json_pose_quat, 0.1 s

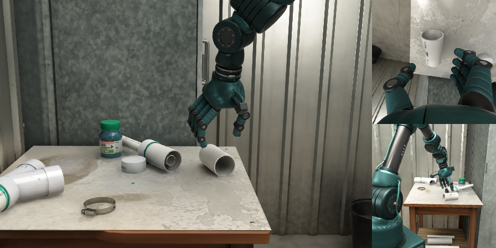R 578 133 103, 27 -14 -95, 45 89 0, 82, tips 0 -51 144, 35 48 146, 12 48 146, -12 48 146, -35 48 146. Camera -95 936 366, 68 -70 -23, -72 -70 1
{"arm": {"position": [0.578, 0.133, 0.103], "rotation": [0.152, 0.226, 0.962, -0.037], "gripper": 0.082, "thumb": [0.000, -0.051, 0.144], "index": [0.035, 0.048, 0.146], "middle": [0.012, 0.048, 0.146], "ring": [-0.012, 0.048, 0.146], "little": [-0.035, 0.048, 0.146]}}

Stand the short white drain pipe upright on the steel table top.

{"arm": {"position": [0.578, 0.133, 0.102], "thumb": [0.000, -0.052, 0.145], "index": [0.035, 0.049, 0.146], "middle": [0.012, 0.049, 0.146], "ring": [-0.012, 0.049, 0.146], "little": [-0.035, 0.049, 0.146]}}
